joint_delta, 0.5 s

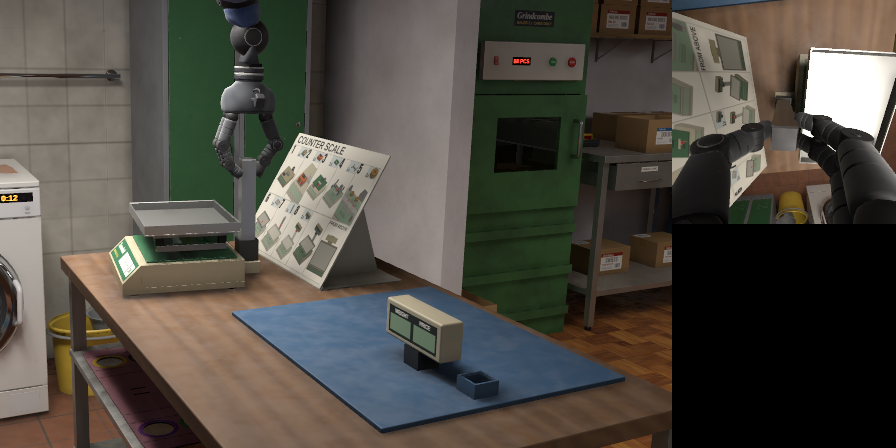R joints 101 2 -116 76 -68 17 -2, 835 129 225, -2 -1 -100, -97 22 1, 24, tips 0 -24 176, 15 22 178, -15 23 178. Torso joints 894. Base. Camera 44 -1461 493, 53 82 -21, 85 -53 3

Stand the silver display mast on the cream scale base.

R491499497496505493499485t500523491i500482494m500483494 B500500500
